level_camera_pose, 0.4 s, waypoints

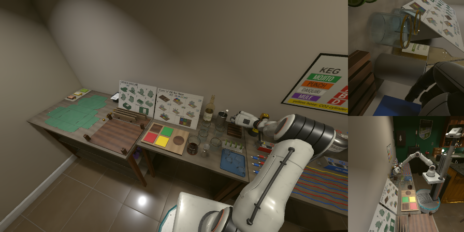R 545 695 685, 33 53 78, -93 2 38, 54, tips 21 15 177, 21 118 178, 9 61 94, -14 58 84, -30 58 76. Base. Camera 817, 0 69 72, 100 0 0
R636674421533553578407502538054t500500500i500500500m500500500r500500500l500500500 B500500500

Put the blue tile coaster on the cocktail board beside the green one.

R619662410516547587403525505038t501524498i502477498m500501496r499501496l500501497
